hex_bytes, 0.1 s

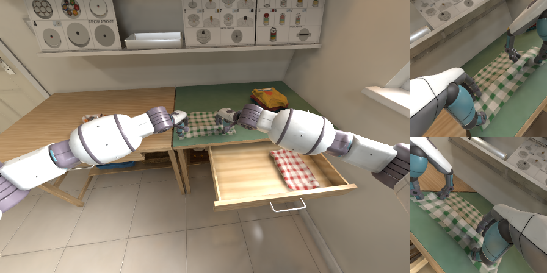R 91 514 574, -10 97 24, -38 -26 89, 41, tips 21 29 153, 30 90 155, 6 91 155. L -121 515 551, 4 98 21, -17 21 -96, 42, tips 21 -28 153, 30 -91 154, 6 -90 154. Base. Head -9 46. Camera 1322, 0 72 70, 100 0 0

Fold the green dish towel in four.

8077E37F88008008009A48007F48018008008008008008008018107FD8008008009EE7F8810804800800800800800800800800800800800
